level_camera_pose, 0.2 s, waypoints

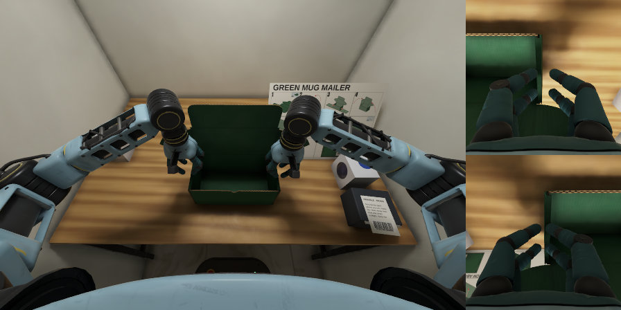R 147 467 278, 0 100 0, -100 0 1, 6, tips 18 -11 131, 19 11 131, -19 10 131, -19 -11 131. L -138 455 283, 1 100 1, -100 1 2, 17, tips 19 16 131, 19 -17 132, -19 -17 131, -19 17 131. Base. Head 0 54. Camera 1386, 0 81 58, 100 0 0
R537617319500600500400500501006t500500500i500500500m500500500r500500500 L465614321501600501400501502017t500500500i500500500m500500500r500500500 B500500500 E500500

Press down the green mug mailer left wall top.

R537617319500600500400500500007i500502501m500504502 L465614321501600500400500502005t500496500i500505500m500504500r500495500 E501500
